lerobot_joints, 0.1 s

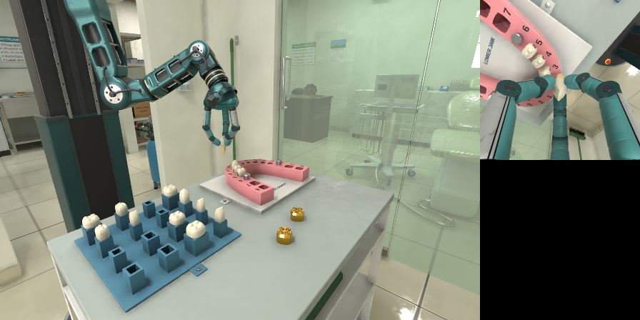R joints -35 4 115 -24 -86 -148, 400 171 142, 0 -1 -100, -100 4 0, 14, tips 0 -15 152, 13 8 152, -13 8 152. Torso joints 825. Base. Camera 875 -359 321, -58 75 -32, 79 61 -2
{"j1.pos": -35.3, "j2.pos": 4.2, "j3.pos": 114.6, "j4.pos": -23.6, "j5.pos": -85.9, "j6.pos": -147.7, "grip.pos": 10, "thumb_x.pos": 0.0, "thumb_y.pos": -15.5, "thumb_z.pos": 151.7, "index_x.pos": 13.2, "index_y.pos": 7.6, "index_z.pos": 152.1, "middle_x.pos": -13.3, "middle_y.pos": 7.7, "middle_z.pos": 151.8, "t1.pos": 825.4, "forward.pos": 0.0, "left.pos": 0.0, "turn_left.pos": 0.0}

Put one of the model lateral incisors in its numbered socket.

{"j1.pos": -39.2, "j2.pos": 7.2, "j3.pos": 108.5, "j4.pos": -23.4, "j5.pos": -82.8, "j6.pos": -146.3, "grip.pos": 0, "thumb_x.pos": 0.0, "thumb_y.pos": -5.4, "thumb_z.pos": 146.7, "index_x.pos": -2.8, "index_y.pos": -1.4, "index_z.pos": 143.0, "middle_x.pos": 2.3, "middle_y.pos": -1.5, "middle_z.pos": 141.9, "t1.pos": 825.4, "forward.pos": -0.1, "left.pos": 0.0, "turn_left.pos": 0.0}
